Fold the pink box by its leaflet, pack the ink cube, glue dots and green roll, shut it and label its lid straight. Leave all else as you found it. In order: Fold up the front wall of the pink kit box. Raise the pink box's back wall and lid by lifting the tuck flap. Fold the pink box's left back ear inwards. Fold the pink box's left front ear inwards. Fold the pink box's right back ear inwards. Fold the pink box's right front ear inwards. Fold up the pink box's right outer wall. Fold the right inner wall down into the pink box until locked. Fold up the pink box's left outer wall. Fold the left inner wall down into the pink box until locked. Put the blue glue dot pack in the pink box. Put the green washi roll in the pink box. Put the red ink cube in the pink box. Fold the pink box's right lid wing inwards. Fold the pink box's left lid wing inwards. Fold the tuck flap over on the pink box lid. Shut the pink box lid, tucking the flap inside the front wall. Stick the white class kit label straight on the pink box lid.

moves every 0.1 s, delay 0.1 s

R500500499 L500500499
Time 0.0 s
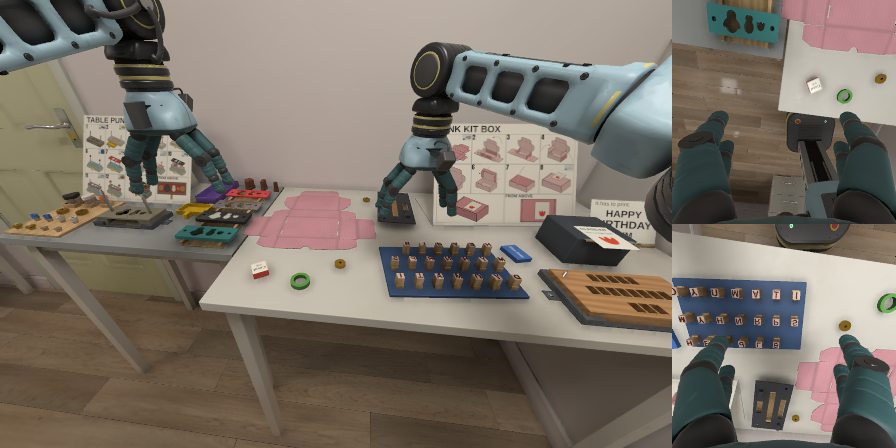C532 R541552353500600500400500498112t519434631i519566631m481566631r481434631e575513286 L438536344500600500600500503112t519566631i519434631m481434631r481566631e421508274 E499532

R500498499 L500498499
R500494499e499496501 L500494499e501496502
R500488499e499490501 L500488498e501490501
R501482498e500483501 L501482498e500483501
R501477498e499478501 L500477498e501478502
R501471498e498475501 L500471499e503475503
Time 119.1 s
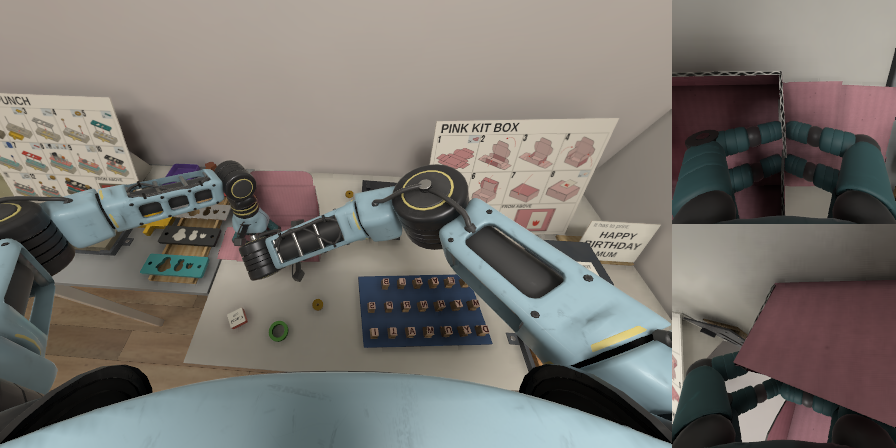C556 R494633335546562563411533532003t519491609i519511606m481504604r481494611e536564301 L449643331500599486400500503000t519507608i519493607m481493607r481506607e398565288 E500556

Li500503498m500503499
R503506500
hold
R503507500t500506495i500495497
R503508500499501499500
R503509500
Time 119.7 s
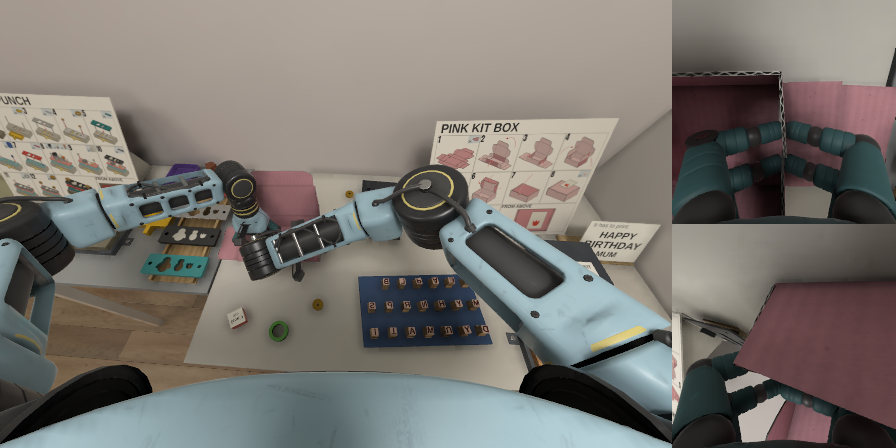C556 R494633335546562563411533532003t519491609i519511606m481504604r481494611e536564302 L450643331500599486400500503000t519507608i519493607m481493607r481506607e398565288 E500556

R504510500499501500500
hold
hold
hold
hold
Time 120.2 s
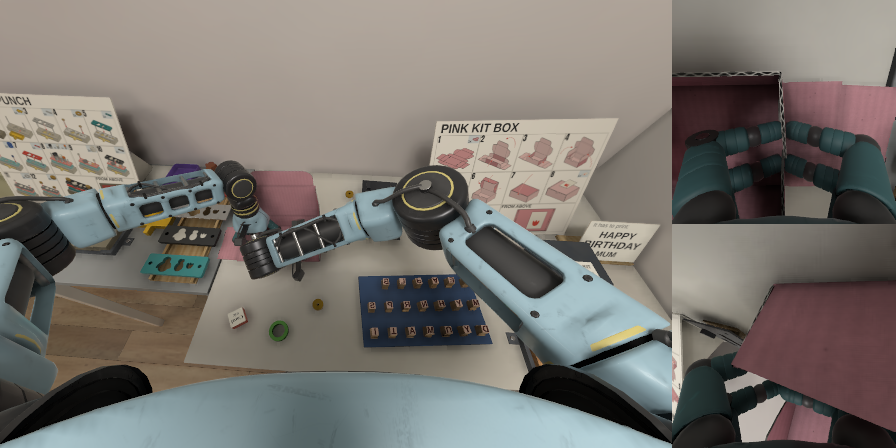C556 R494633335546563563411533532003t519491609i519511606m481504603r481494611e536564302 L450643332500599486400500503000t519507608i519493607m481493607r481506607e398565288 E500556

hold
R503507499t500504498i500497499m500497501r500506496
R503505499t500501500i500499500m500499500r500501500
R503503499t500498500i500502500m500502500r500498500
R504501499t500496499i500504500m500504500r500496499
R503500499t500491499i500511501m500511503r500487498
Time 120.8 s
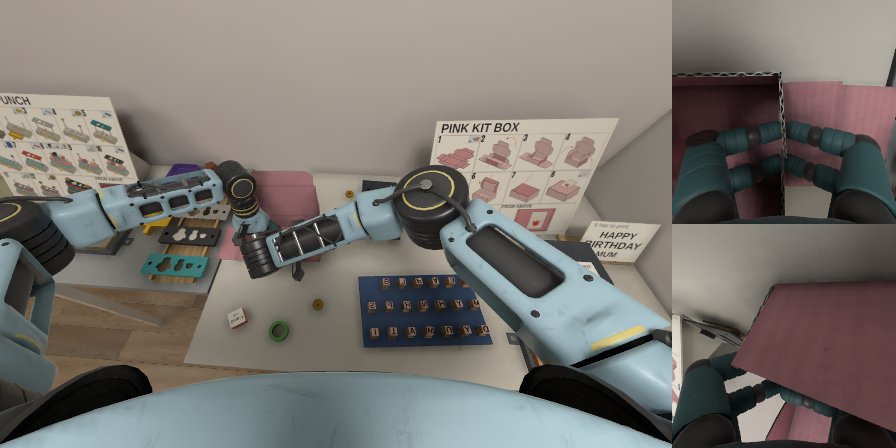C556 R494633335546563562411533532005t519490610i519511606m481504602r481493612e536564301 L450643331500599486400500503000t519507608i519493607m481493607r481506607e398565288 E500556

R502500499499500500500t500489499i500515503m500517506r500487498
R501502498492498505500t500492500i500513503m500520508
R500505497483496510500i500504502m500521509
R500507497477495514500i500497501
R499506496475494516500m500502502
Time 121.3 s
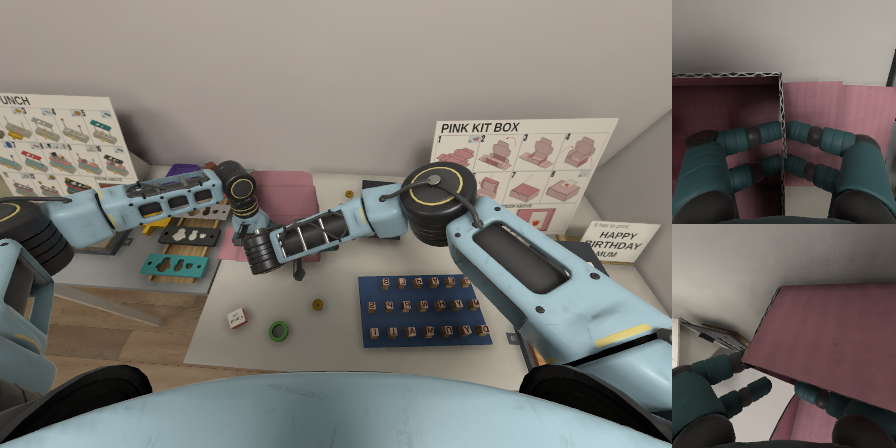C556 R494634334543570558410532528029t519479609i519524608m481521608r481480609e540563303 L450643331500599486400500503000t519507608i519493607m481493607r481506607e398565287 E500556

R498505496475494516500m500496500
R498506496475494516500
R498506497474495516500
R499506497474495517500e529508501
R499507497474495517500e523509500
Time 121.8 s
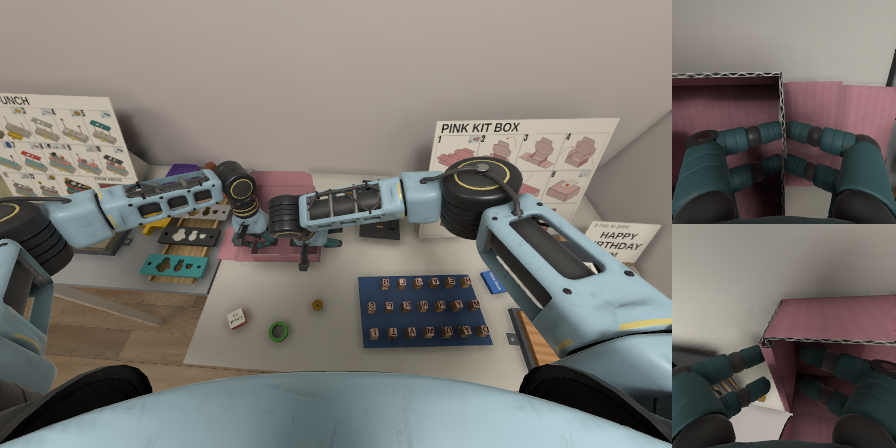C556 R492637331520593529402518511026t519479609i519521609m481522610r481479609e554564306 L449643331500599486400500503000t519507608i519493607m481493607r481506607e398565287 E500556

R499507497476495516500
R499505498483496511500
hold
hold
hold
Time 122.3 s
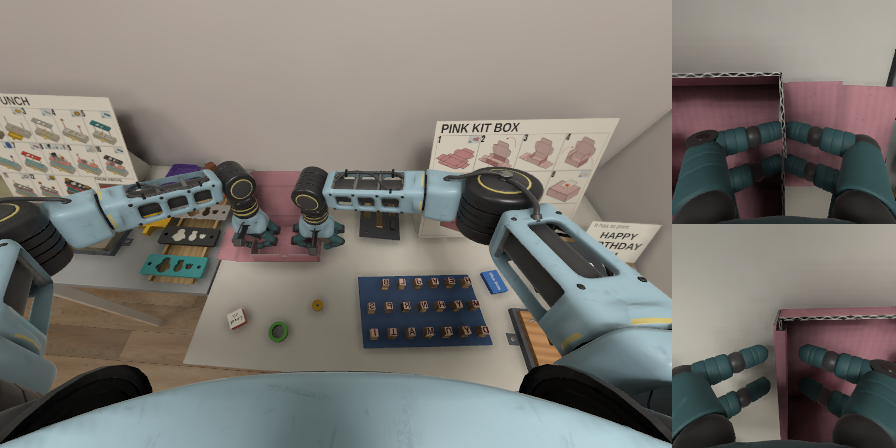C556 R491640330500600500400500502026t519479609i519521609m481522610r481479609e561567305 L449643331500599486400500503000t519507608i519493607m481493607r481506607e397565287 E500556

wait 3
R501500499
hold
hold
R502505499t500505500i500495500m500494499r500505499 L500500499503500500500t500499499i500501499m500501499
R503509499r500505499 L500497499506500500500t500499500i500499500m500499500r500499500
R503509499t500505500r500505500 L500493499510499500500t500502500i500498500m500498500r500502500
Rt500505500i500495500m500495500r500505500 L500486499511499500500t500505500i500496500m500496500r500504500
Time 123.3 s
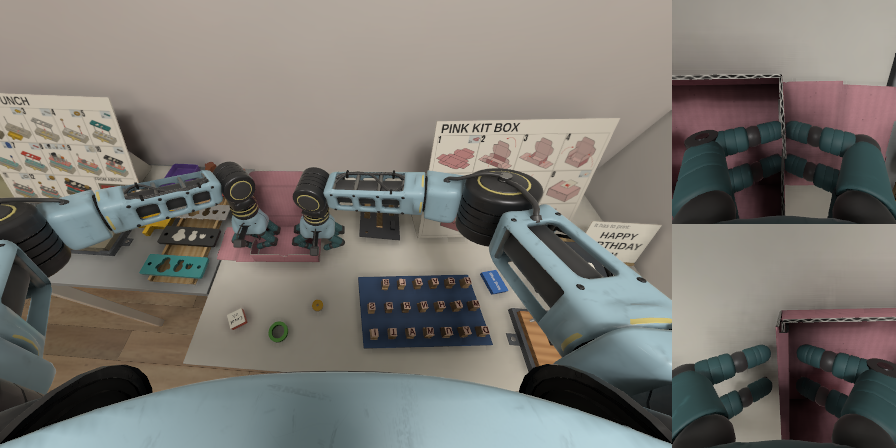C556 R492641330500600500400500502019t519482609i519518609m481518609r481482609e562568305 L449643331500599489400500503000t519507608i519492608m481492608r481507608e397565286 E500556

R501501499t500505500i500495500m500495500r500505500 L499476498509499500500t500512500i500490500m500490500r500511500
Rt500505500m500495500r500505500 L498468497t500520503i500481504m500481504r500520503
Rt500505500i500495500m500495500r500505500 L500466494501500497500t500516504m500484504r500517504
R502500499t500505500i500495500m500495500r500505500 L502468491500500493500
R510500497t500500501m500500501r500505500 L506476485499499489500i500495502m500495502
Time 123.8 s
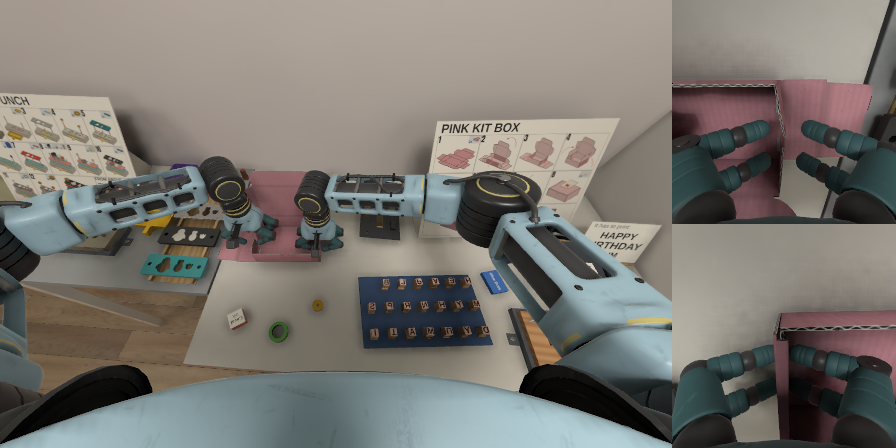C556 R492642330500600500400500502006t519489609i519512609m481512609r481488609e562569305 L449633330501600500400501502032t519525611i519477611m481477611r481523610e392561282 E500556

R520499494t500500499i500499499m500499499r500501499 L510482482500499486500
R528500492t500503497i500496496m500495496r500504496 L512487479499499484500i500499501
R530500492500499500500t500506495i500493494m500491493r500506494 L513489480499499484500
R530500492t500506496i500492494m500490493r500508494 L509493485499499488500
R530500492m500492494
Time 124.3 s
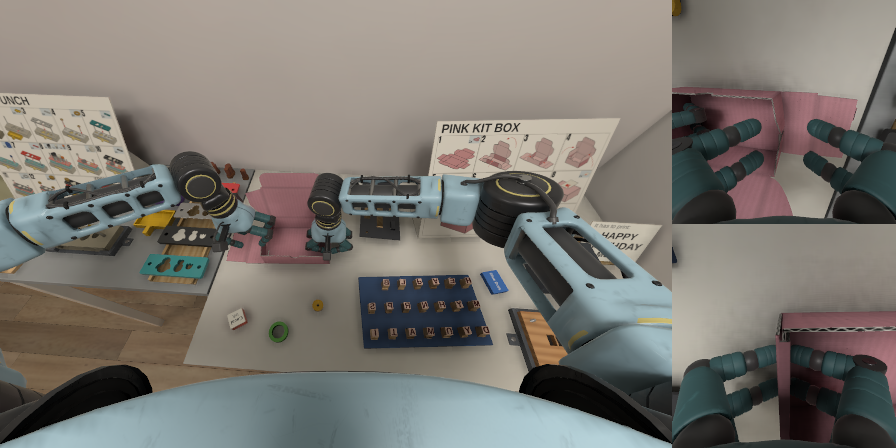C556 R499642328500600500400500501002t519491608i519509608m481509608r481491608e570569304 L453625323520598500402520500040t519528612i519472612m481472612r481527612e385559273 E500556

R530500492 L502499497
R530500492
R530500491499499500500
R528500492e525494493
R520503494
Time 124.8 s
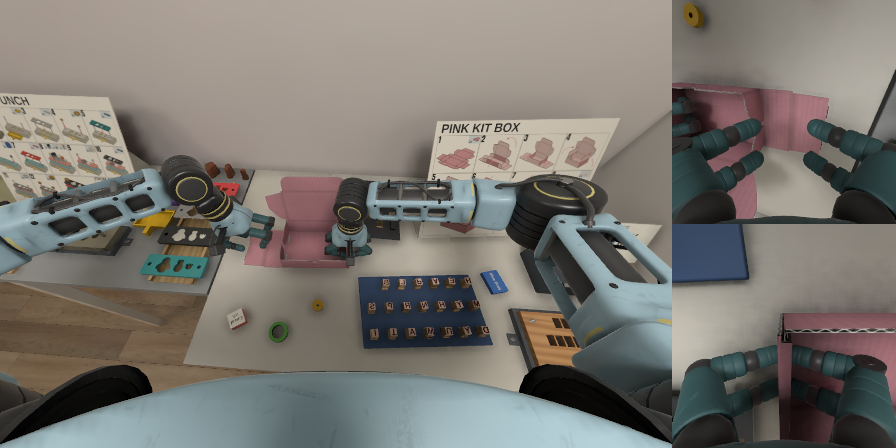C556 R512643325500600500400500501001t519492608i519509608m481509608r481491608e582568302 L454624322526597500403526500040t519528612i519472613m481472613r481527612e384559271 E500556

R511505497
R504508498
R501510498
R501510498
hold
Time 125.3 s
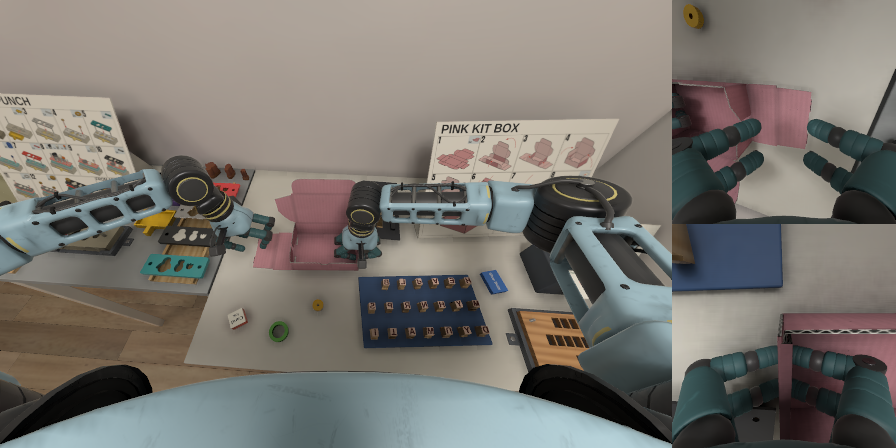C556 R517644324500600500400500500000t519492607i519509607m481508607r481492607e587567301 L454624322526597500403526500040t519528612i519472613m481472613r481527612e384559271 E500556

hold
hold
L498506503505496495500
L495513507510491491500
L493518509513487488500
L493519510514486488500
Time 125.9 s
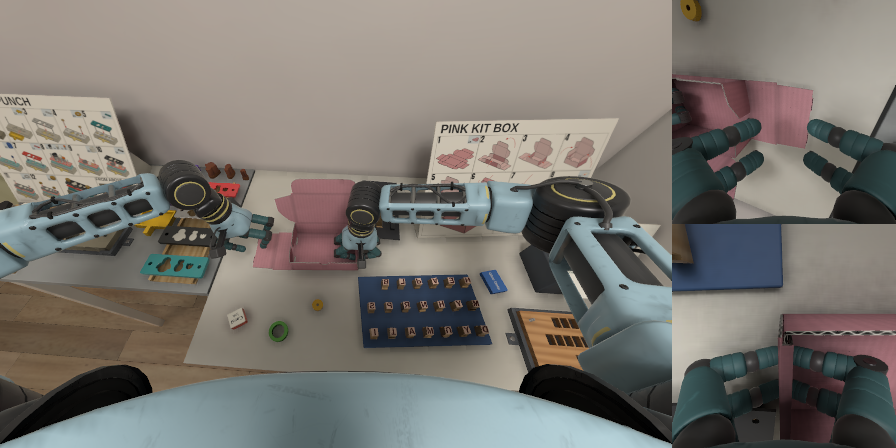C556 R516644324500600500400500500000t519492606i519509606m481508606r481492606e586567301 L453626323530595505405530497040t519528612i519472613m481472613r481527612e383559269 E500556

L494521510514487488500
L495523509513489489500
L498523505509492492500
L501521502
L508514500
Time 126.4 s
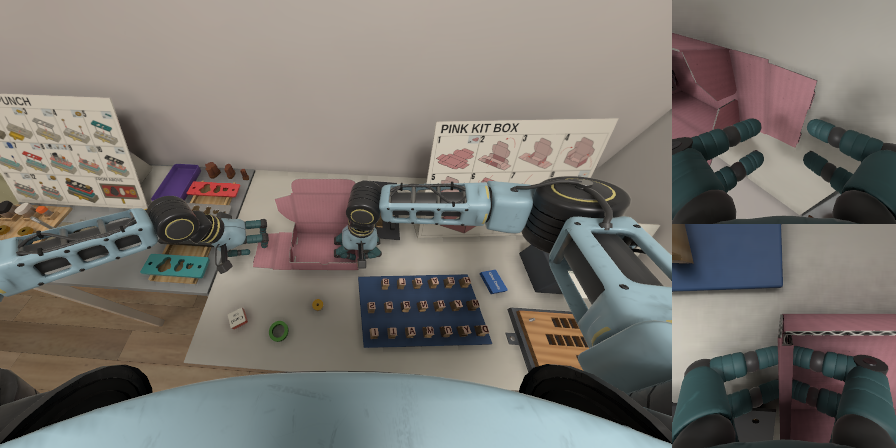C556 R517644324500600500400500500000t519492606i519509606m481508606r481492606e586567301 L451635328542586528412546488040t519528612i519472613m481472613r481527612e379561260 E500556

L513507500
L512502500
L509499500
L507495500
L507491500501500498500t500501501
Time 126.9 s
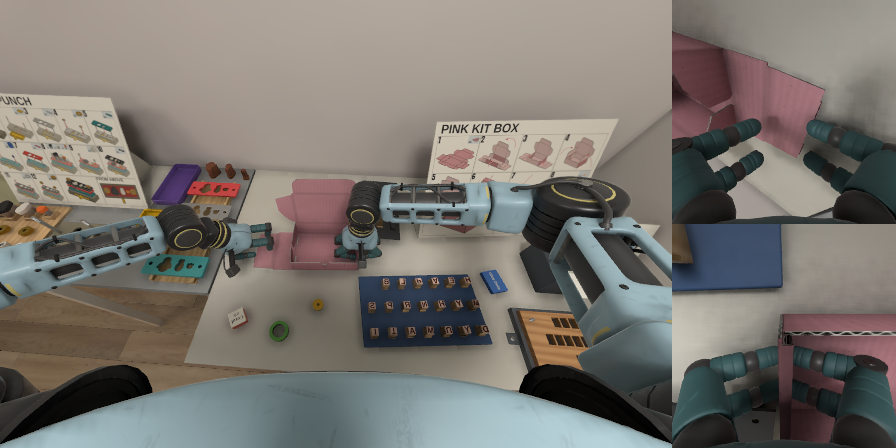C556 R517644324500600500400500500000t519492606i519509606m481508606r481492606e587567301 L454638328542586530413547488039t519528612i519472613m481472613r481527612e381563262 E500556

L508485500501500496500
L509480499502501494500
L513475499502502491500
L518473499503502488500t500497498
L525472499503502486500t500496497
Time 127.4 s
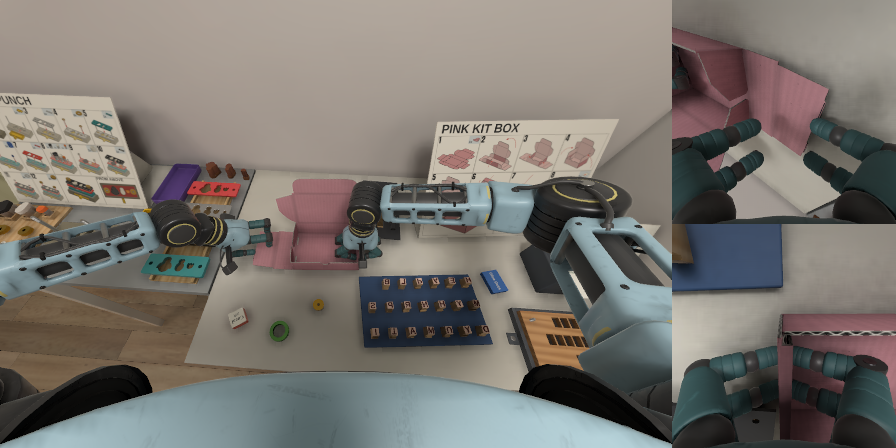C556 R517644324500600500400500500000t519492606i519509606m481508606r481492606e587567301 L455632328546583530415551490043t519531615i519472613m481472613r481527612e380561260 E500556

L530475499503502486500t500496497
L532482499503501489500e503500508
L531491499502501494500
L507501499500499501500
L477509499498498508500
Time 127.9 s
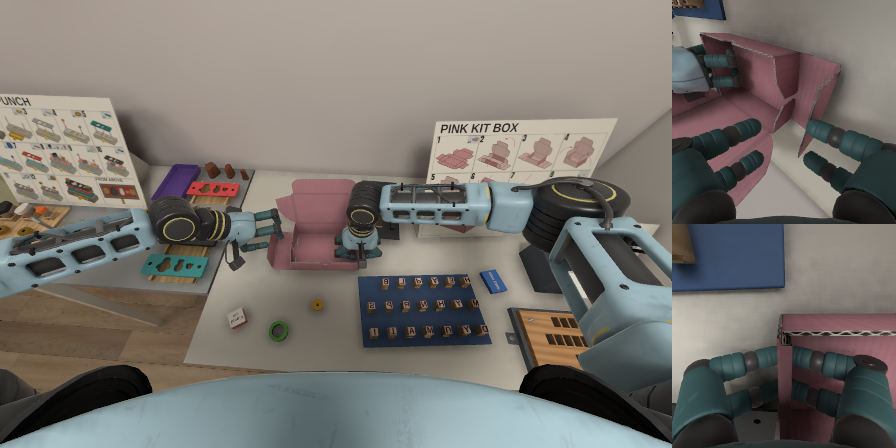C556 R517644324500600500400500500000t519492606i519508606m481508606r481492606e586567301 L466623327560574532424565494039t519527611i519472613m481472613r481527612e379560261 E500556

L459519499497497513500
L459527499496497514500
L475532500496497513500t500501501
L493531500497498510500
L509522500
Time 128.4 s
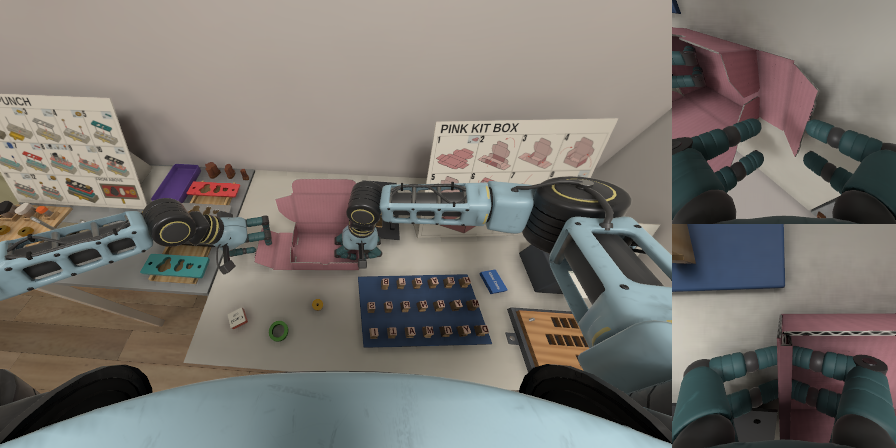C556 R517644324500600500400500500000t519492606i519508606m481508606r481492606e586567301 L455631327547583530415552489039t519527612i519472613m481472613r481527612e379560259 E500556

L518512500
L522503500
L523499500
L521494499500501498500
L519489499500502496500
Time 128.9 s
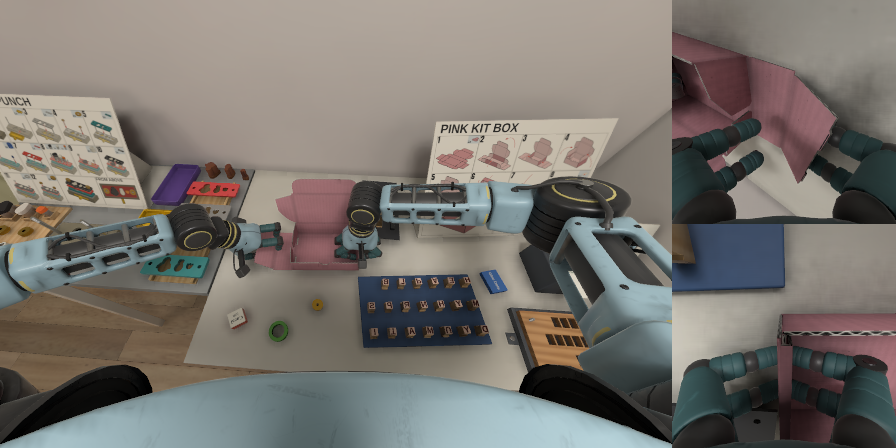C556 R517644324500600500400500500000t519492606i519508606m481508606r481492606e586567301 L460637327543586530413548488039t519528612i519472613m481472613r481528612e382564265 E500556

L517485499498505492500
L517484500497509489500
L517485502495512486500
L518487503494513485500
L521488503492513484500e508504514
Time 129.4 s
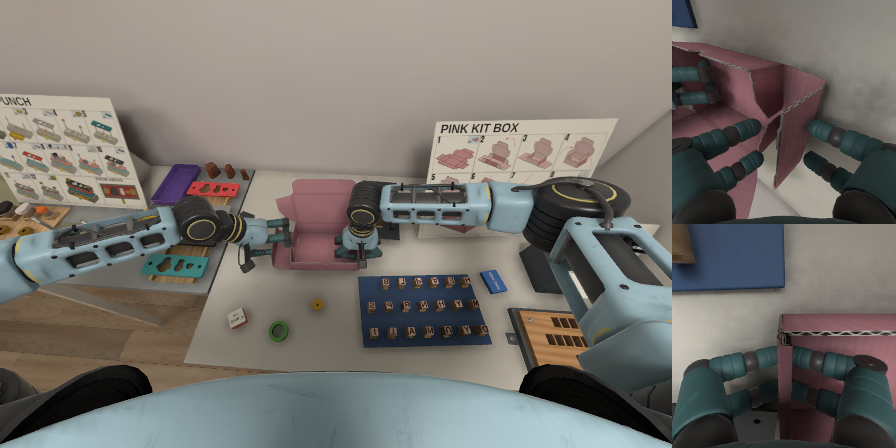C556 R517644324500600500400500500000t519492606i519508606m481508606r481492606e587567301 L468632327554581522418557494040t519528612i519472613m481472613r481528612e383564267 E500556

L523491502492513485500
L524494501492511489500
L524497500494509494500
L518499499496506498500
Lt500501500
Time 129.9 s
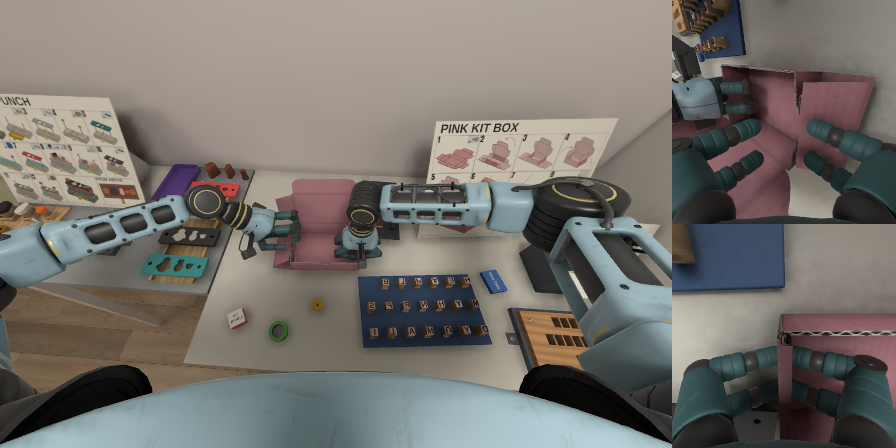C556 R517644324500600500400500500000t519492606i519508606m481508606r481492606e586567301 L477627327570571503429570500040t519528612i519472613m481472613r481528612e387567274 E500556

hold
hold
Lt500501501
hold
L492495500502497503500
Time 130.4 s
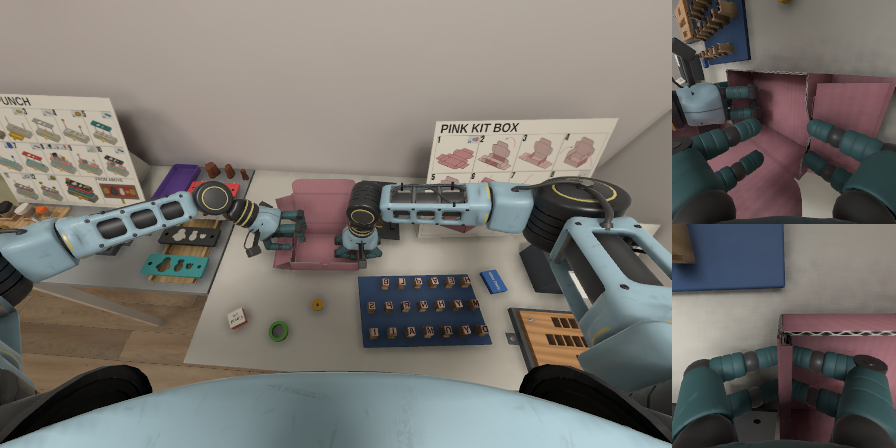C556 R517644324500600500400500500000t519492606i519508606m481508606r481492606e586567301 L479627327570571500429570501040t519528612i519472613m481472613r481528612e388567276 E500556

L477484501505492508500
L462480501508488513500
L452486500509486516500
L451501498508486517500
L455515498508486517500t500499499
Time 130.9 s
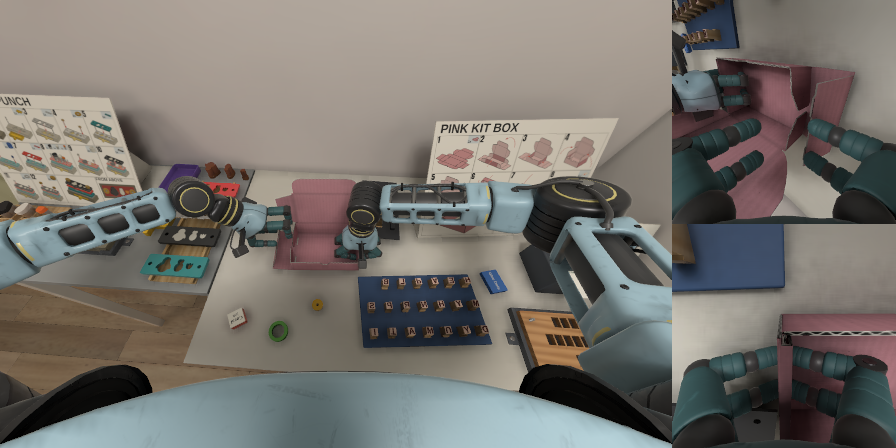C556 R517644324500600500400500500000t519492606i519508606m481508606r481492606e586567301 L469622327561578513421561497041t519529613i519472613m481472613r481528612e383561268 E500556

L468528498506487515500
L485537500504490511500
L502536500502494507500
L515527500501497504500e509511518
L523515499e511510520
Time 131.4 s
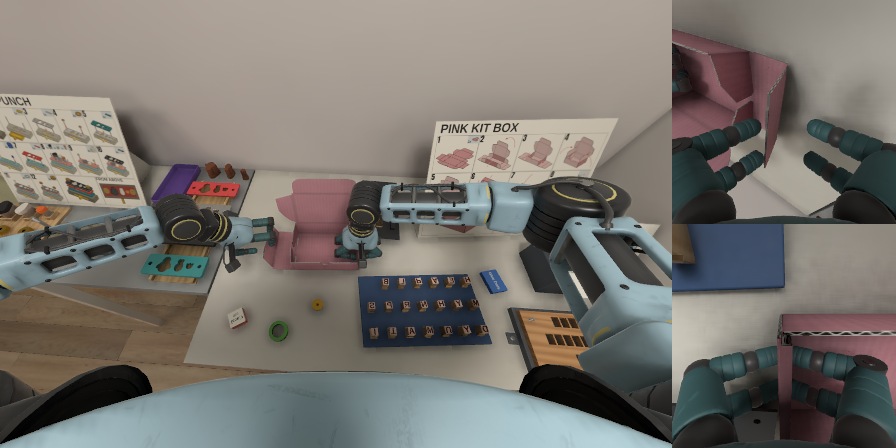C556 R517644324500600500400500500000t519492606i519508606m481508606r481492606e586567301 L457634327541587528412546488040t519528612i519472613m481472613r481528612e381561264 E500556

L526506499e511507520
L524499500
L519492500
L515486500500501499500
L515483500499503496500
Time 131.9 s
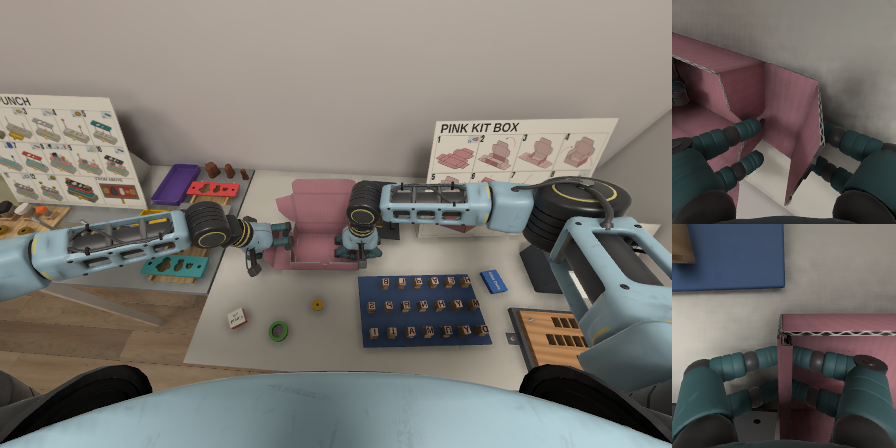C556 R517644324500600500400500500000t519492606i519508606m481508606r481492606e586567301 L466636327539587529411544487040t519528612i519472613m481472613r481528612e384564271 E500556

L516483501497507492500
L517486502495511488500
L519489503494513484500
L520492502493513482500t500501501
L522496502493513482500
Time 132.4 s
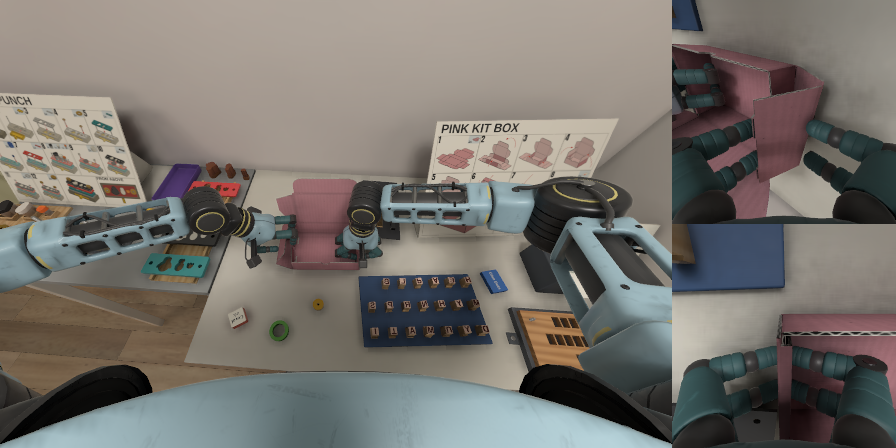C556 R517644325500600500400500500000t519492606i519508606m481508606r481491606e587567301 L472629327551584519416553494038t519526611i519472613m481472613r481528612e385563273 E500556

L523500501492513483500
L521502501493511486500t500505505
L515503501496507490500t500508506
Lt500510507
Lt500512507
